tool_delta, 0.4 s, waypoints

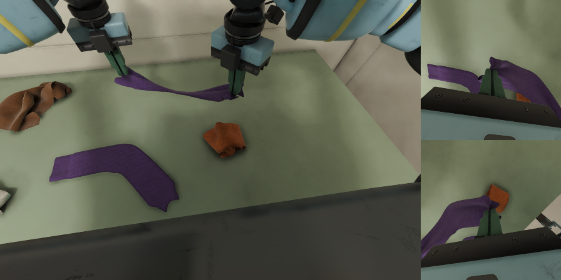R 60 288 328, 1 100 1, 79 -1 -62, 2. L -237 292 404, 0 100 3, 97 -1 25, 3. Base. Head -8 58. Camera 1282, 0 85 53, 100 0 0

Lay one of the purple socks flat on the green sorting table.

R499500500500500500499 L500499500500500500498 B489569500 E501500
